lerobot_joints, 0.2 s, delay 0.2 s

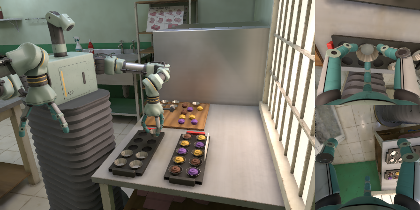R joints 114 69 -87 130 -114 131 127, 331 -322 279, 0 0 -100, 37 93 0, 142, tips 0 -82 147, 71 41 147, -71 41 147. L joints 80 33 -85 107 -136 113 -1, 469 130 88, 0 0 -100, 79 -61 0, 52, tips 0 33 147, 30 -17 147, -31 -17 147. Torso joints 339. Base. Camera 1075 -744 623, -52 78 -35, 84 54 -5
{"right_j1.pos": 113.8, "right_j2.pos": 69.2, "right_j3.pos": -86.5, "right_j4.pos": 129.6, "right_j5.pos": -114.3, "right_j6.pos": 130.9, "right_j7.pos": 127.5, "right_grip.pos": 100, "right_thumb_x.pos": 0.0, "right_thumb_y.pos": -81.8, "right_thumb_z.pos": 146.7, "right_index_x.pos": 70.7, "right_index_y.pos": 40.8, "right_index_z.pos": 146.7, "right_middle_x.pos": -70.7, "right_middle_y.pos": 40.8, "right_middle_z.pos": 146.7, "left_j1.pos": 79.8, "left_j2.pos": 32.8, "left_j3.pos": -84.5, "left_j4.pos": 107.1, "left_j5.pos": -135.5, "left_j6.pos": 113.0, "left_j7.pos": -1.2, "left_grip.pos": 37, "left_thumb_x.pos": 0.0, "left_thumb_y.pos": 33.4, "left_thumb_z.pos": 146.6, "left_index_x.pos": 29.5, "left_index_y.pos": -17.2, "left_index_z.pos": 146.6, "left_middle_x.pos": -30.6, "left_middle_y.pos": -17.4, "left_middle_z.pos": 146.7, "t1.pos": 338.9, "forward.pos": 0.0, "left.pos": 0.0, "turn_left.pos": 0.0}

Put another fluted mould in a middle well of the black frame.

{"right_j1.pos": 113.8, "right_j2.pos": 69.1, "right_j3.pos": -86.5, "right_j4.pos": 129.7, "right_j5.pos": -114.2, "right_j6.pos": 130.9, "right_j7.pos": 127.6, "right_grip.pos": 100, "right_thumb_x.pos": 0.0, "right_thumb_y.pos": -81.8, "right_thumb_z.pos": 146.7, "right_index_x.pos": 70.7, "right_index_y.pos": 40.8, "right_index_z.pos": 146.8, "right_middle_x.pos": -70.7, "right_middle_y.pos": 40.8, "right_middle_z.pos": 146.8, "left_j1.pos": 78.5, "left_j2.pos": 23.7, "left_j3.pos": -85.3, "left_j4.pos": 104.4, "left_j5.pos": -137.5, "left_j6.pos": 113.1, "left_j7.pos": 5.0, "left_grip.pos": 26, "left_thumb_x.pos": 0.0, "left_thumb_y.pos": 28.7, "left_thumb_z.pos": 145.3, "left_index_x.pos": 24.2, "left_index_y.pos": -14.1, "left_index_z.pos": 145.3, "left_middle_x.pos": -24.9, "left_middle_y.pos": -13.8, "left_middle_z.pos": 145.2, "t1.pos": 338.8, "forward.pos": 0.1, "left.pos": 0.0, "turn_left.pos": 0.0}
